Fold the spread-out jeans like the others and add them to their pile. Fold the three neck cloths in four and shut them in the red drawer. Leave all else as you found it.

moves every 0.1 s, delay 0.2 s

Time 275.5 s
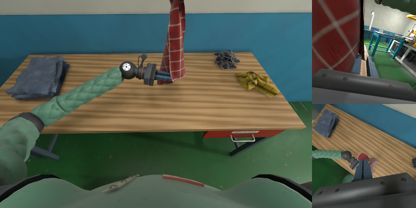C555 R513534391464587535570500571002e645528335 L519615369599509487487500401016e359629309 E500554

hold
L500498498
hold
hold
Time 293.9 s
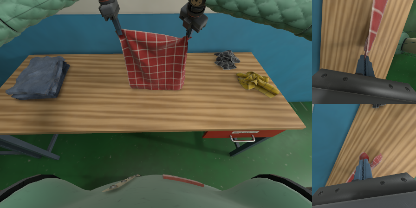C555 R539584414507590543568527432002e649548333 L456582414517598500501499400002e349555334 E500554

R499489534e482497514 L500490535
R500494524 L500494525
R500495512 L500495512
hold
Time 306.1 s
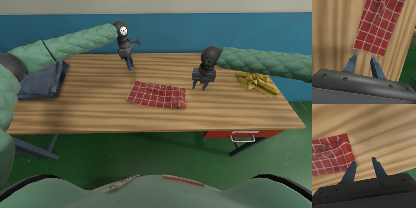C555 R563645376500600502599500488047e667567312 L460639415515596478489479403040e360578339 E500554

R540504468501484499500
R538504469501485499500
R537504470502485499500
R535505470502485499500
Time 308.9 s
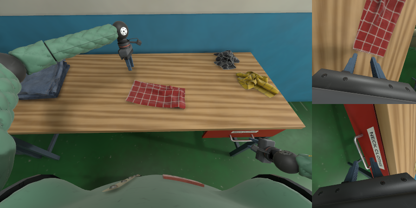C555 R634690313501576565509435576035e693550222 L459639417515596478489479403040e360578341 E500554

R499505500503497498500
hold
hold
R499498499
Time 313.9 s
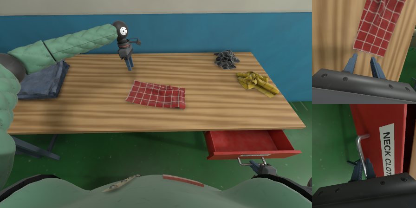C555 R634704287499570572499428570012e693555230 L459639416515596478489479403040e360578340 E500554

R498498483
hold
hold
hold
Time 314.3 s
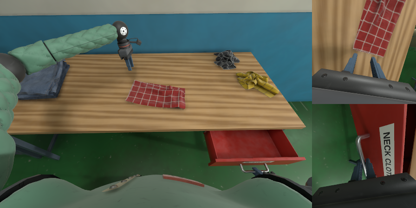C555 R634704279499570571499429570012e693555229 L459639416515596478489479403040e360578340 E500554

R498498488
R498498484
R498498486
hold
hold
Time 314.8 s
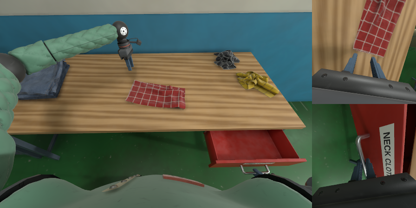C555 R635704277499570571499429570012e694555229 L459639416515596478489479403040e360578340 E500554

hold
R498498487
R498498482
R498498479
R498498480
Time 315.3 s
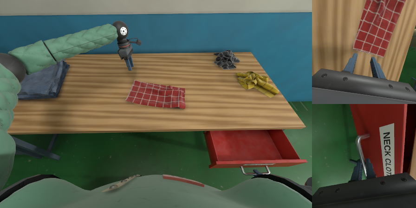C555 R635704276499570571499429570012e694554229 L459639416515596478489479403040e360578340 E500554

R498498485
hold
hold
hold
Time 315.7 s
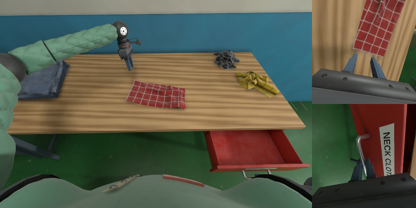C555 R635704271499570572499428570012e693554228 L459639416515596478489479403040e360578340 E500554

R498498487
R498498482
R498498479e501500503
R498498480
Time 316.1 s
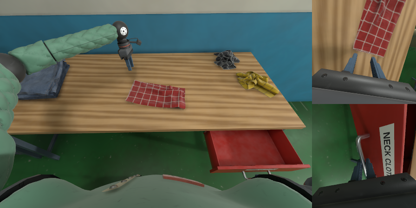C555 R635704270499570571499429570012e694554228 L459639416515596478489479403040e360578340 E500554

R498498484
hold
hold
R498498488
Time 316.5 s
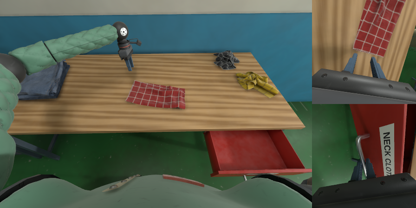C555 R635704266499570571499429570012e694555229 L459640416515596478489479403040e360579340 E500554

R498498482
R498498479
R498498480
R497498485
hold
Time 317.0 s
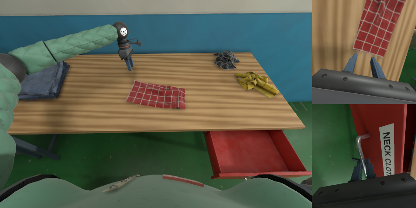C555 R635704262499570572499428570012e693555229 L459640416515596478489479403040e360579340 E500554

hold
R497498488
R497499482
R497499479
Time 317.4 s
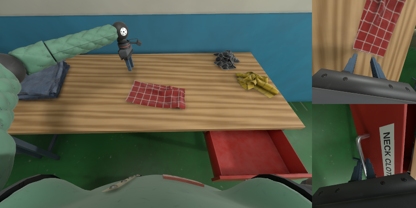C555 R635704260500570571499429570012e693555229 L459640417515596478489479403040e360579340 E500554

R497499480
R497499485
hold
hold
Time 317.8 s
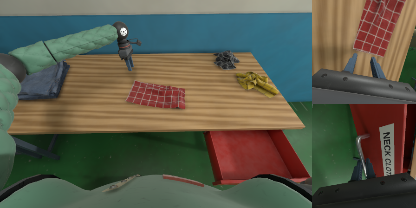C555 R635704255500570572499428570012e693556230 L459640416515596478489479403040e360579340 E500554

R497499489
R497499484
R497499481
R497499482
R497499487
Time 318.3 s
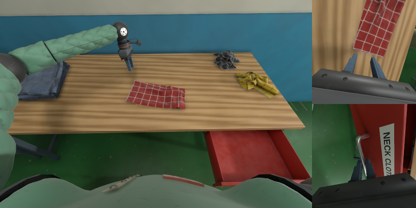C555 R635704253500570572499428570012e693556230 L459640416515596478489479403040e360579340 E500554

hold
R497499493
hold
R497499492
R497499489
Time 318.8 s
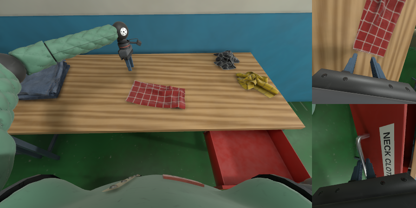C555 R635704250500570572499428570012e694557230 L459640417515596478489479403040e360579340 E500554

R497499486
R497499484
R497499484
R497499487
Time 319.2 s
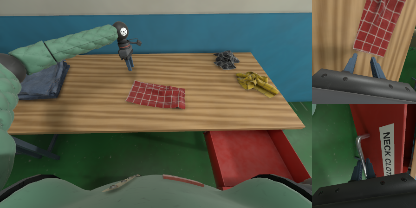C555 R635704248500570572499428570012e693557230 L459640416515596478489479403040e360579340 E500554

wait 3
R497499495
R497499496499500501510
R497499497499500501506
hold
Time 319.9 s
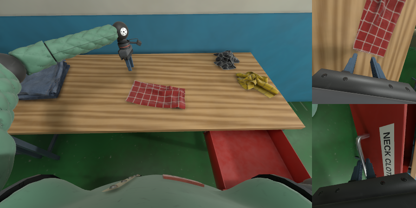C555 R635704246500570571499429570012e693558230 L459640417515596478489479403040e360579340 E500554

hold
R499499500500500501514
hold
R499498498
